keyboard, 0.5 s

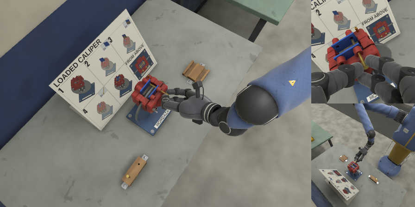R 36 699 311, -59 61 53, 81 40 43, 0, tips 0 -11 176, 15 12 178, -15 2 175. Base. Camera 926, -1 92 38, 100 1 0

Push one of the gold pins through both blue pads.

> a6 w4 thumb 0 -10 5 index 0 15 6 middle 0 3 1
